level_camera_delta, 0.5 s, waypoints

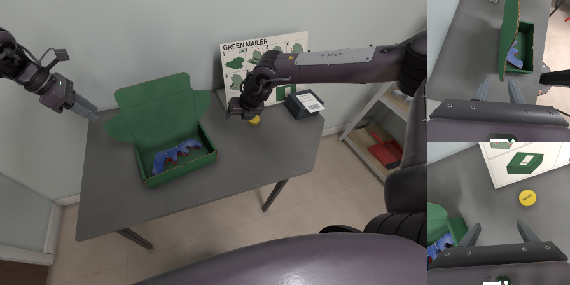R 99 533 526, -13 92 37, 99 10 10, 81. L -365 406 418, 44 89 12, 44 -10 -89, 40. Base. Head -17 53. Camera 649, 0 80 60, 100 0 0

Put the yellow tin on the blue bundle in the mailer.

R602549565518450495500 L500500500 B500500500
